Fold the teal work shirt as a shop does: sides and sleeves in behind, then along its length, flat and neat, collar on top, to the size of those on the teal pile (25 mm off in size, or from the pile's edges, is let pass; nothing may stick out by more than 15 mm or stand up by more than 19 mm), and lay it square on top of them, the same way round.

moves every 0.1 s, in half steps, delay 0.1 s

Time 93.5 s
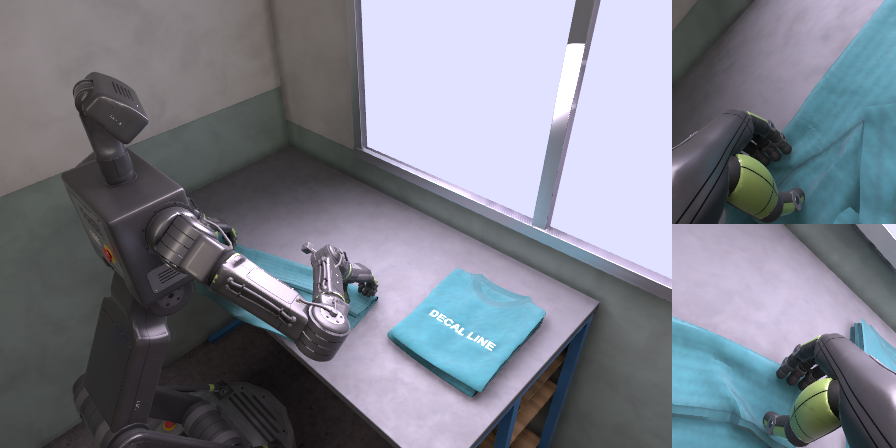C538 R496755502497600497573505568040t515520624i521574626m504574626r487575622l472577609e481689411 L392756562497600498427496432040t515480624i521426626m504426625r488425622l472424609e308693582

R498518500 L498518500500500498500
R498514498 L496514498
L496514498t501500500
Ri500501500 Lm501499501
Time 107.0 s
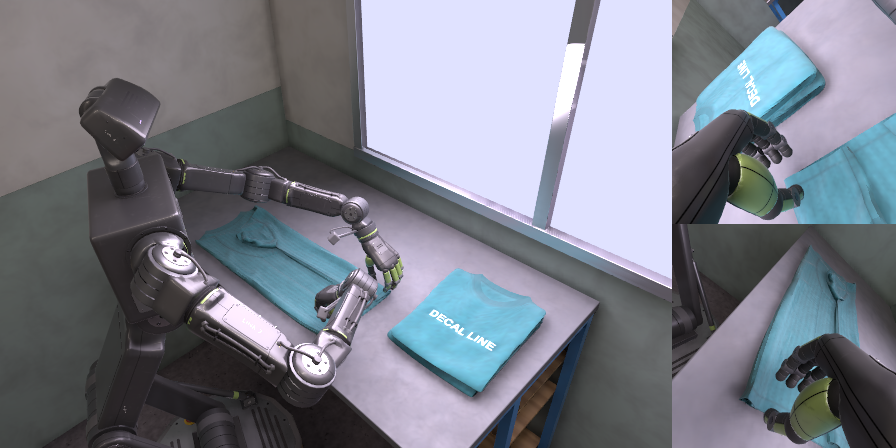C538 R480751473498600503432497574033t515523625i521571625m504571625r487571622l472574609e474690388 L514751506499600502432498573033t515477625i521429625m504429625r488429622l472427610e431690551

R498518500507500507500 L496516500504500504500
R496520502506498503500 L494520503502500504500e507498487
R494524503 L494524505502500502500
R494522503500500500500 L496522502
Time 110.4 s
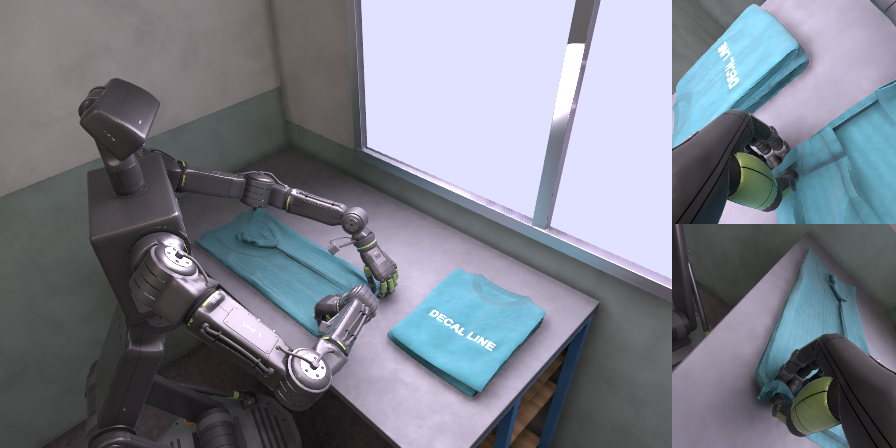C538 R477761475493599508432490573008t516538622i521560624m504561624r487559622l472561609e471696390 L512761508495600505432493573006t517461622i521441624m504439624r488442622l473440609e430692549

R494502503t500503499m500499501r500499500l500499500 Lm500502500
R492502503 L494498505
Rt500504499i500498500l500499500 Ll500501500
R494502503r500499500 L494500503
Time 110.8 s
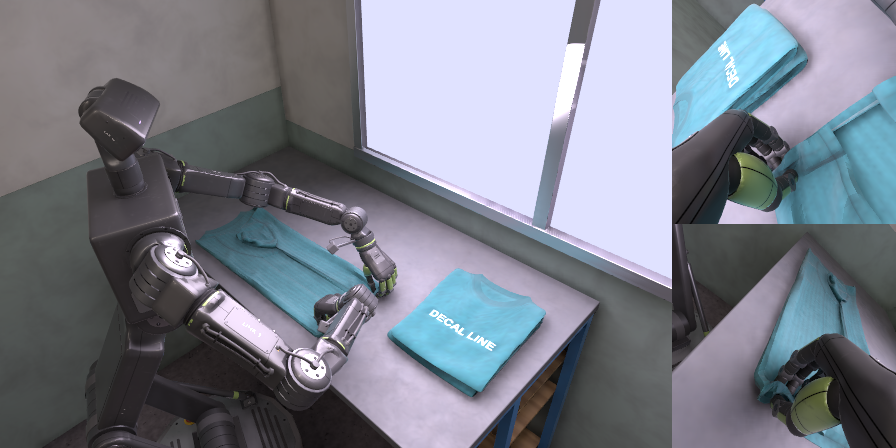C538 R477761476493599508432490573007t515538622i521559624m504560624r487558622l472560609e471696391 L511761509495600505432493573005t517461622i521441624m504440624r488443622l473441609e430693549

Rt501505499m500499500l500499500
Ri500498500
Rr500499500l500499500
Rt501505499l500499500
Rt501506498i500498499m500499500r500499500l500499500
Ri500497499r500499500l500499500
Lr500501500
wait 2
R494496501 L496492502
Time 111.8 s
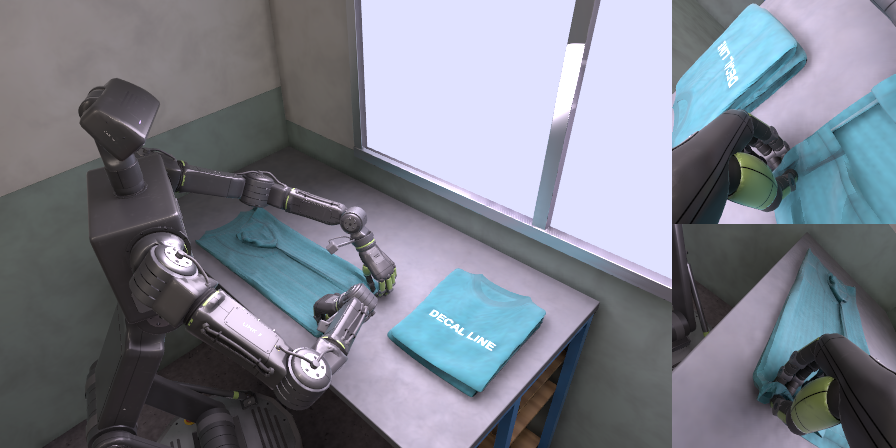C538 R477760476493599508432490573005t516538622i521557624m504558624r487556622l472558609e471696391 L511761509495600505432493573004t516460622i521441624m504440624r488444622l473442609e430693550

R492488503 L494486505
R489480507 L493476509m500502500
R487470509 L489468511t500497500
R483462512 L485462514i500503500
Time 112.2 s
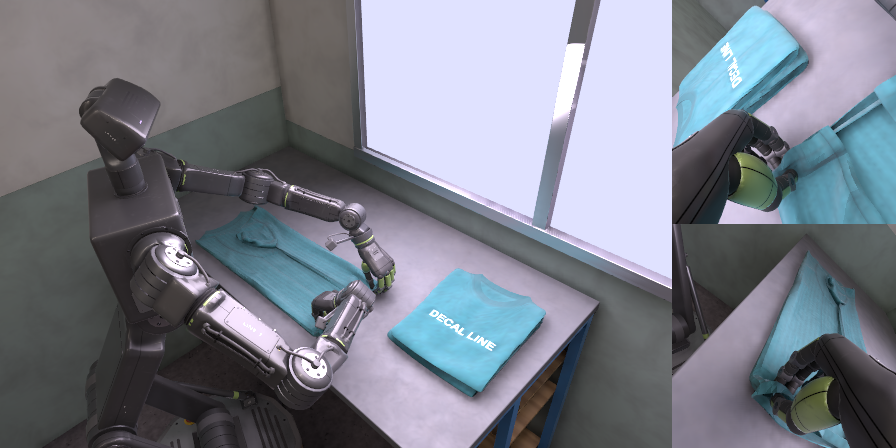C538 R475758477493599507432490573004t516539622i521558624m504558624r487556622l472558609e472696391 L510758510495600505432493573004t516460622i521442624m504441625r488444622l473442609e429692552

R482458516 L484458516t500496499
R480458518e513484505 L482456516i500504499m500503499r500501500l500501500
R478458520 L480458518t500495499i499504499r500502500l500502500
R478460520 L480460520498500500500
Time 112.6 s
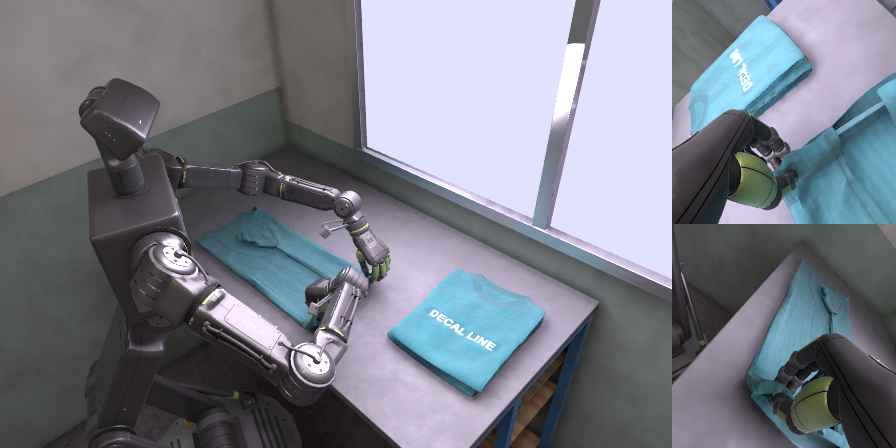C538 R472749480494600507432490573004t516539622i521558624m504558624r487556622l472558609e474693391 L507749513496600506432493573003t516460622i521442625m504441625r488445622l472443609e426689559

R476462523 L478462520e485482532
R474462523 L476462523498500498500i500505498m500503499r500501500l500501500
R474462523498500498500 L474462523498500498500t500494498
R474462523 L474464525498500498500m500504499l500501500
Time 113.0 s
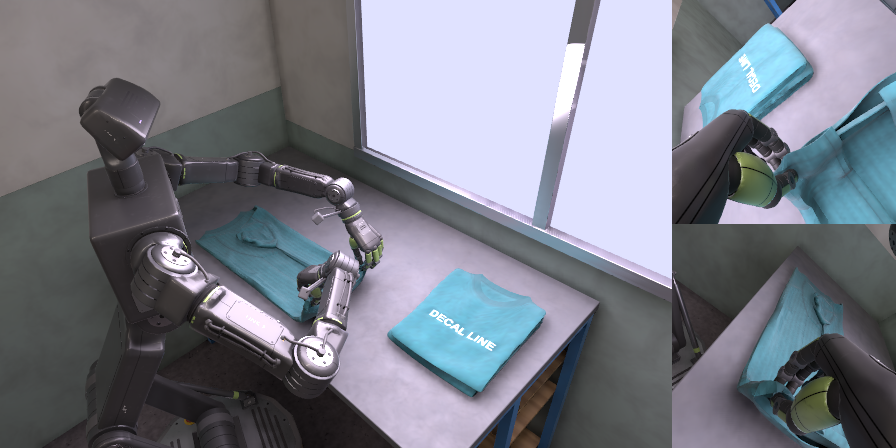C538 R467741485494600507432491573004t516540622i521558624m504558624r487556622l472558609e476691393 L502741518497600504432495573003t516460623i521442625m504442625r488446622l472444609e422686567

R472464525 L474464525496500498500i500505499
R472464525500500498500 L472464525496500498500
R472466525498500498500 L472464525498500496500r500501500
R473466527498500498500 L472466525498500496500i500506498l500501500
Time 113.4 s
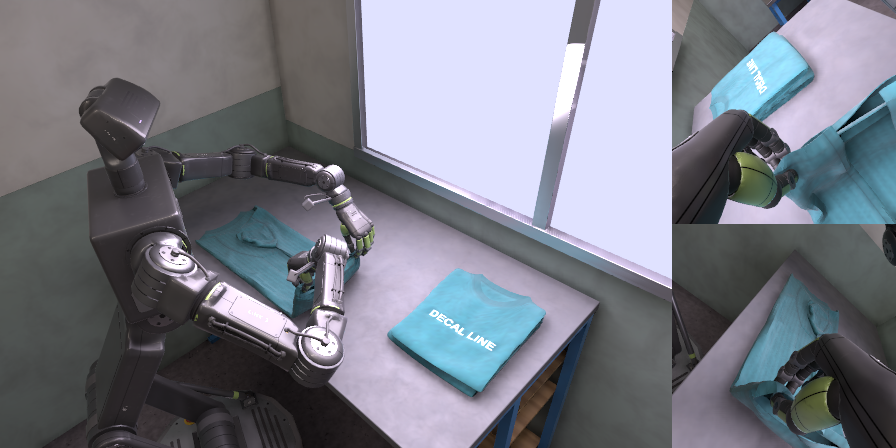C538 R461733491495600506432492573004t516540622i521558624m504558624r487556622l472558609e478689397 L497733524498600502432498573002t516460623i521443625m504442625r488446622l472445609e416684574

R473466527498500498500 L471466527496500498500t500493498r500502500
R472464525498500498500 L471466527496500498500
R470466525 L472466525496500496500
R472466525498500498500 L472466525496500496500m500504499
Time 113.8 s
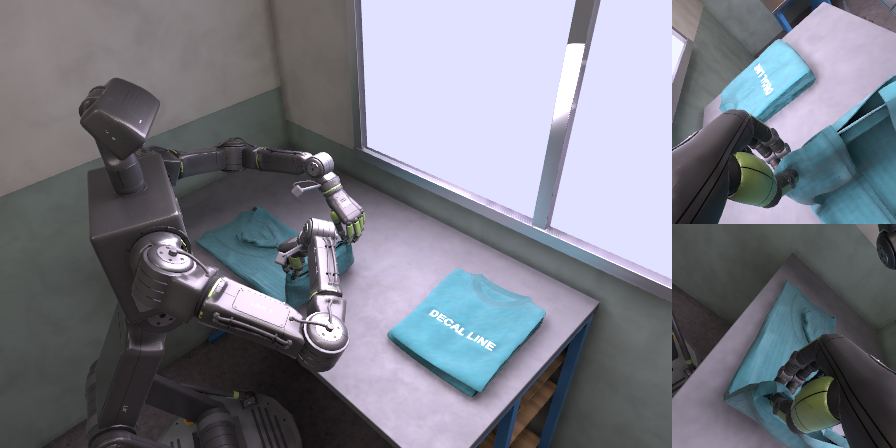C538 R456726497496600504432495573004t516540622i521558624m504558624r487556622l472558609e481688404 L491726530501600499432501573002t516460623i521443625m504443625r488448622l472446609e409682581

R472466525 L472466525
R472466525500500498500 L472466525498500498500
R472466525500500498500 L472466525496500496500i499506498
R472466525498500498500 L472468525496500496500l500501500e470482521
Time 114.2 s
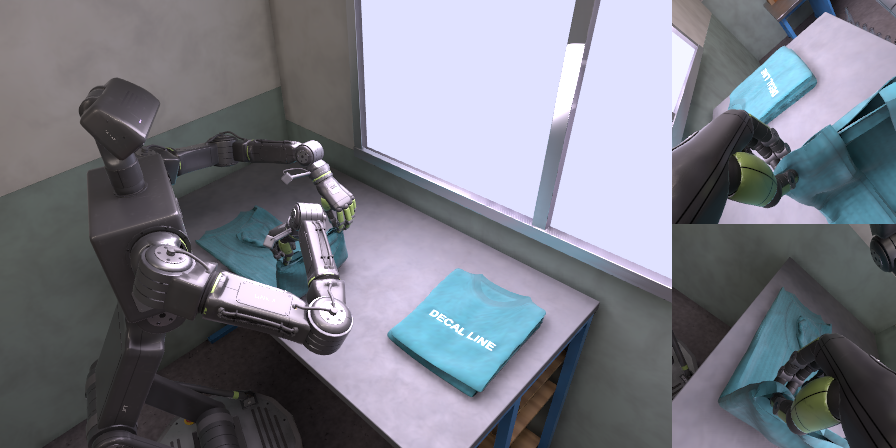C538 R450719502498600503432497573004t516540622i521558624m504558624r487556622l472558609e483685412 L486719536503600497432504573002t516460623i521443625m503443626r488448622l472446609e402679586

R472466523498500498500 L472466523
R472466523 L472464523498500498500
R472466523500500498500e506476542 L474466523496502496500
R472468523498500498500 L474468525496500496500
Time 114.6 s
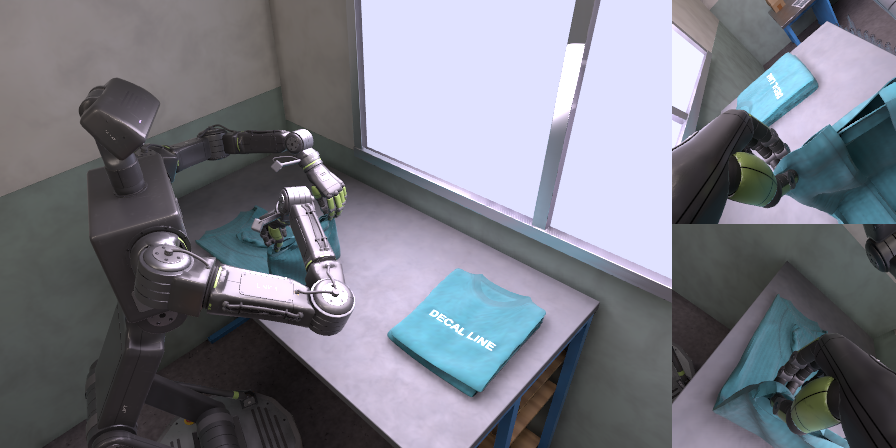C538 R444712508499600501432498573004t516540622i521558624m504558624r487556622l472558609e484682421 L480712542506600495432508573002t516460623i521443625m503443626r488448622l472447609e395676591

R472468523 L472468525498500496500
R472468525 L472468525498500498500
R472466525500500498500 L472466523496500498500
R472466523498500498500 L472466523496500496500
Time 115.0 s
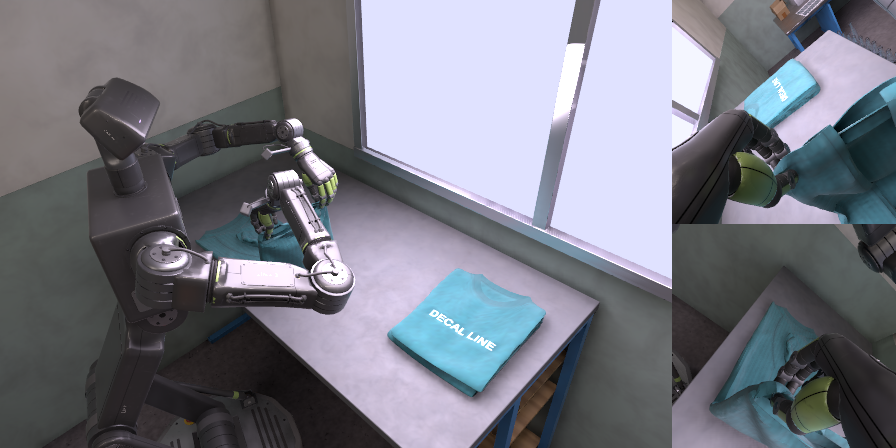C538 R439705514500600500432500573004t516540622i521558624m504558624r487556622l472558609e485677431 L474705547508599492432511573002t516460623i521443625m503443626r488448622l472447609e387673594

R472468523498500498500 L472468523496500496500
R472468523 L472468525498500496500
R470468523500500498500 L472468525498500496500
R470468523498500498500 L470468523496500496500
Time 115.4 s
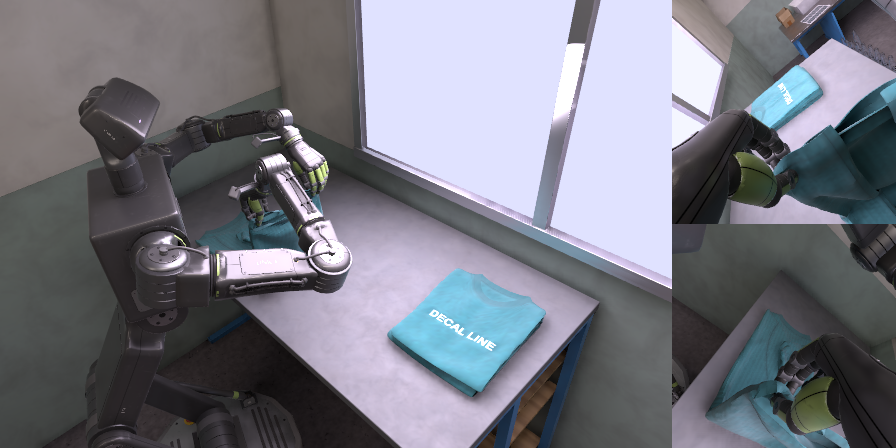C538 R433698520501600499432502573004t516540622i521558624m504558624r487556622l472558609e484672441 L468699553511599489433515572002t516460623i521443625m503443626r488448622l472447609e379670596

R472470523498500498500 L472470523496500496500
R476474521 L476472521
R480478516500500498500 L480476516498500498500
R485482510 L485482512498500498500
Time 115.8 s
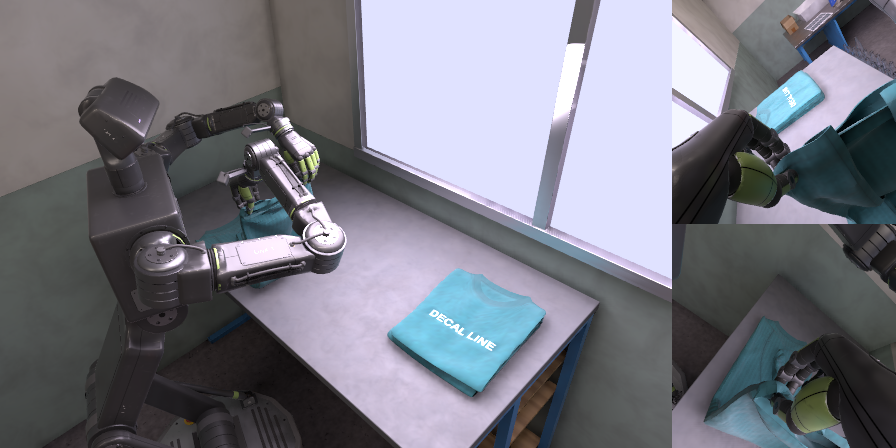C538 R427693525503600497432504573004t516540622i521558624m504558624r487556622l472558609e482667450 L463693559513598487433518572002t516460623i521443625m503443626r488448622l472447609e372668598

R489488507 L489488507
R494492503500500500500 L494492503
R498496498
hold
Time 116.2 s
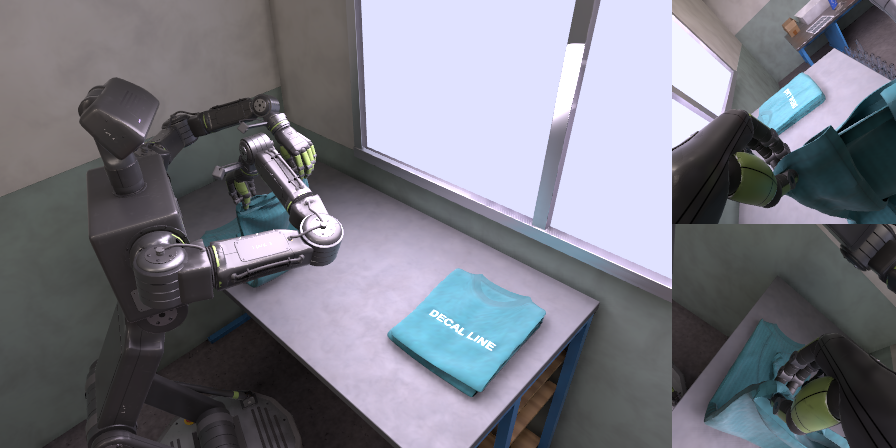C538 R426691527503600496432505573004t516540622i521558624m504558624r487556622l472558609e481665453 L461691561513598486433519572002t516460623i521443625m503443626r488448622l472447609e369667598

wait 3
L499498494
R499498494 L499498492
hold
R500498496 L500496496
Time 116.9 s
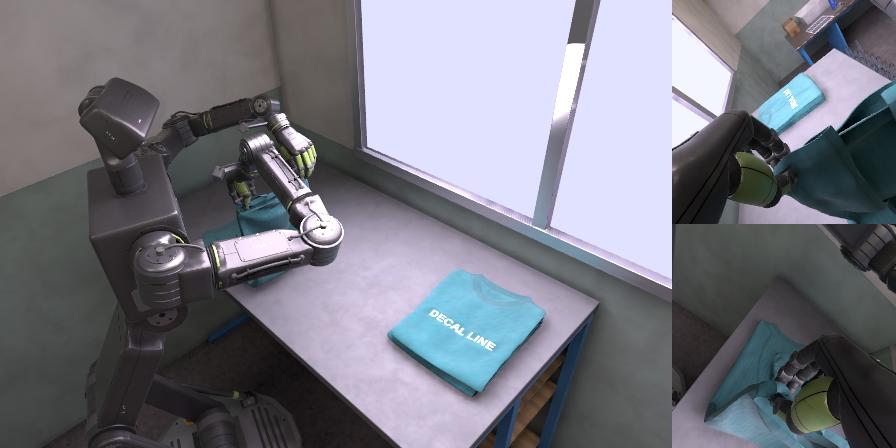C538 R426691527503600496432505573004t516540622i521558624m504558624r487556622l472558609e481665453 L461691560513598486433519572002t516460623i521443625m503443626r488448622l472447609e370667598

hold
hold
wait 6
R500498496 L500498496
R501498494 L503498494 B500501501
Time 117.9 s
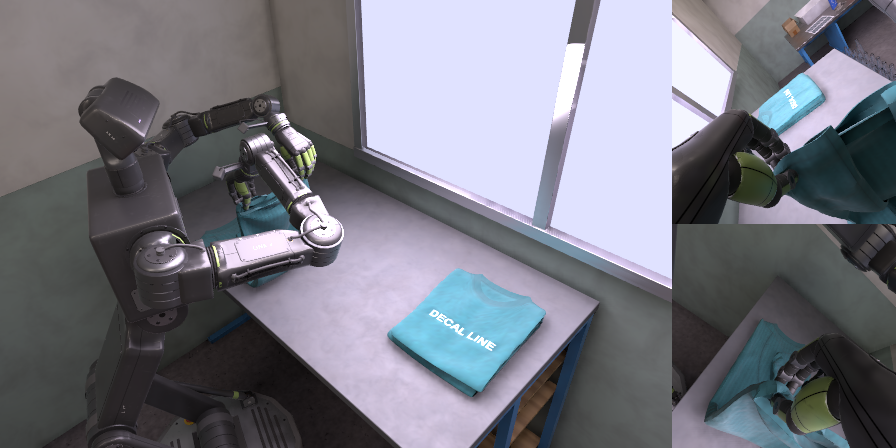C538 R426691527503600496432505573004t516540622i521558624m504558624r487556622l472558609e481665453 L461691560513598486433519572002t516460623i521443625m503443626r488448622l472447609e370667598

R503498492 L505498491 B499502502
R507498491500502500500 L507498489500502498500 B498504503
R509498489 L509498487 B498505504
R509498487500502500500 L513496485500502500500 B498505505
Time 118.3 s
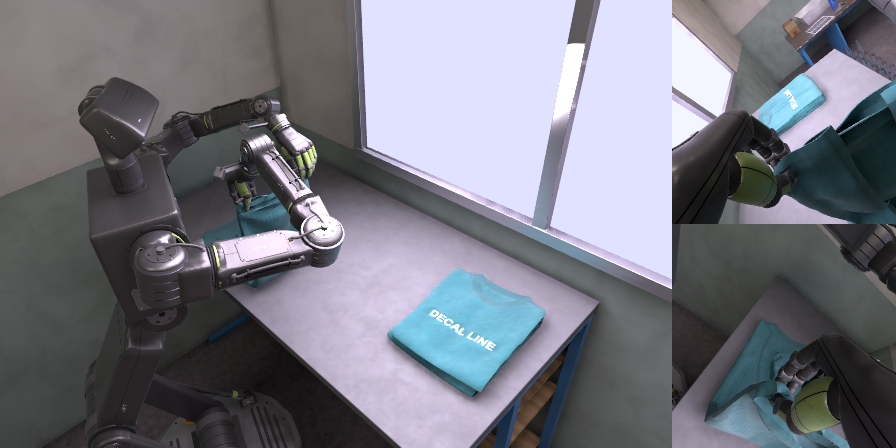C538 R426691527503600497432505573004t516540622i521558624m504558624r487556622l472558609e481665453 L461691560514598486433520572002t516460623i521443625m503443626r488448622l472447609e370667598

R512498483500502500500 L518496480 B498506506
R518498480500504500500 L520498476500504500500 B497508507
R518498478 L521498474 B497509508
R518498478500504498500 L523498473500504500500e534498497 B496509509
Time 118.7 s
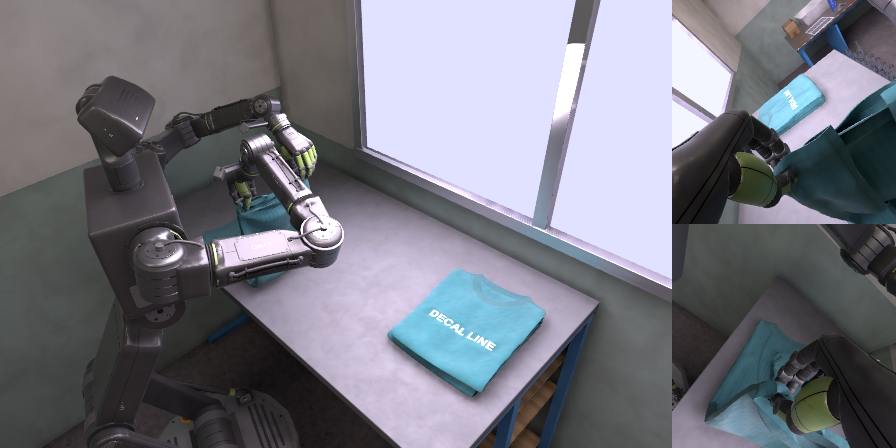C538 R426691527503600497432505574004t516540622i521558624m504558624r487556622l472558609e481666453 L462691560513598485434520572002t516460623i521443625m503443626r488448622l472447609e371669600

R520498476 L525498471e540500494 B496510509
R525496473500504500500 L527496469500504500500e541506492 B495511510
R527498471500504500500 L531496467500504500500e543504492 B495512511
R527498471500504500500 L533498465502504498500 B495512512
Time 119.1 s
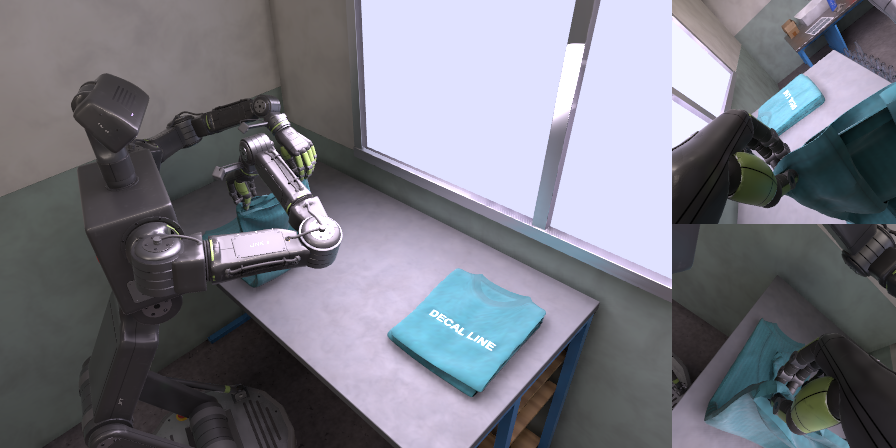C538 R426691527504600497432505573004t516540622i521558624m504558624r487556622l472558609e480666453 L461691560513598485433520572002t516460623i521443625m503443626r488448622l472447609e371669602

R527498471500506500500 L532498463502504498500 B495513512
R529498469500506500500 L536496462500506500500 B495514512
R531498467500504500500 L536498462500506500500 B495514513
R533498467500504500500 L538498460500506500500 B494514514
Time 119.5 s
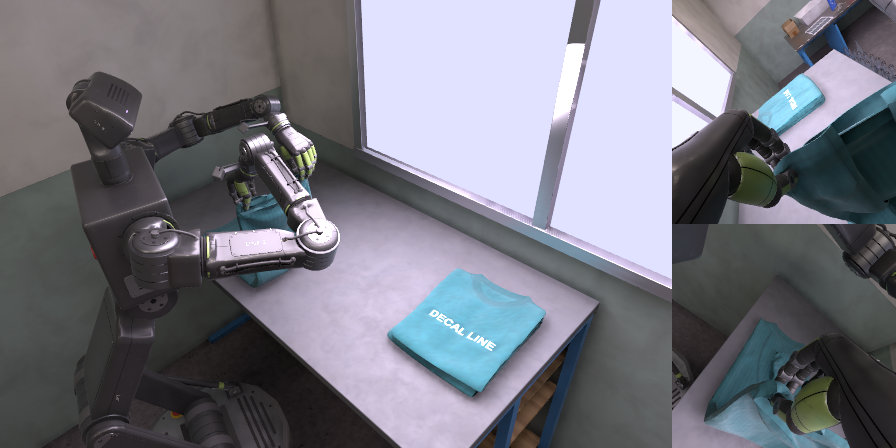C538 R426691527503600497433505574004t516540622i521558624m504558624r487556622l472558609e479667453 L462691560513598485434520572002t516460623i521443625m503443626r488448622l472447609e372670604

R533498465500506500500 L540496458 B494515514
R533498465500506500500 L538496456500504500500 B494515514
R533498465498506500500 L538498458502506498500 B494515514
R535498464498506500500 L540498458502506498500 B493516514
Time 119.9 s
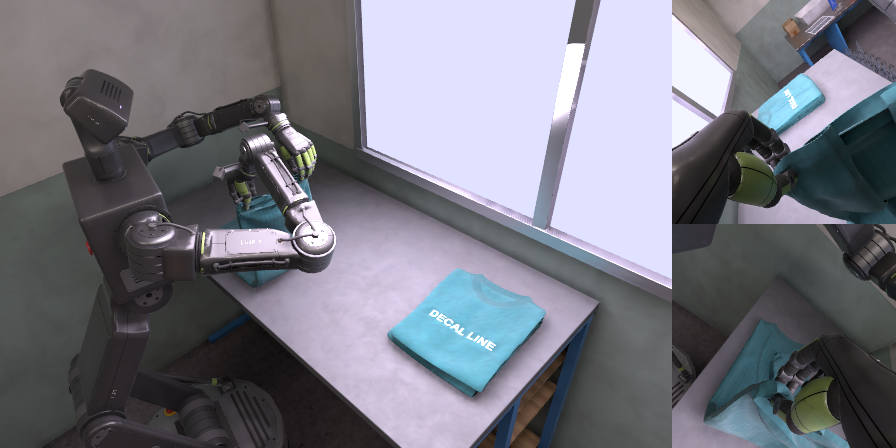C538 R426691527503600497432505573004t516540622i521558624m504558624r487556622l472558609e477668452 L461691560513598485433520572002t516460623i521443625m503443626r488448622l472447609e372670605

R535498464500506498500e507496451 L542498458500506500500 B493516514
R533498465500506498500e507498447 L540498460500506500500 B494515515
R533498465500506500500e503500451 L538498458500506500500 B494515515
R535500466500506500500e503500449 L540498458500504498500 B494515514
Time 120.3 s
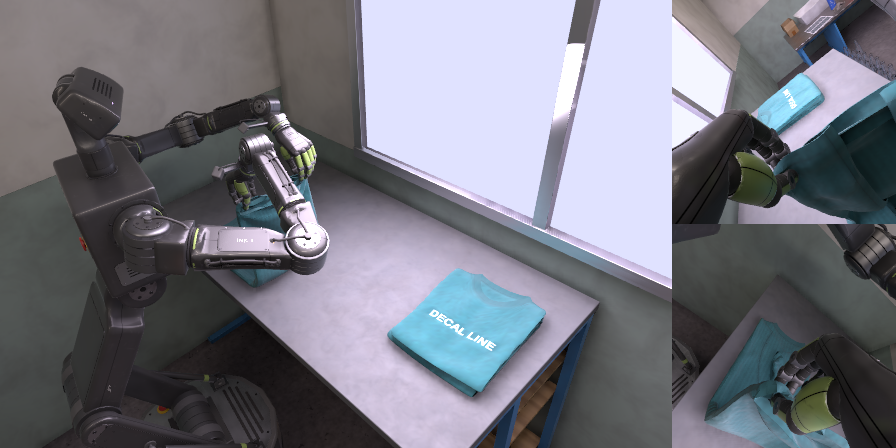C538 R425691527504600496432505574004t516540622i521558624m504558624r487556622l472558609e474668451 L461691560513598485433520572002t516460623i521443625m503443626r488448622l472447609e372670604

R533498467500504500500 L540498460500504498500 B494515513
R529496467500504500500 L536496462500506500500 B494515513
R529498469500506500500 L534496462502506500500e545490471 B494515513
R529500471500506500500 L535496464502504498500e542486474 B494514513
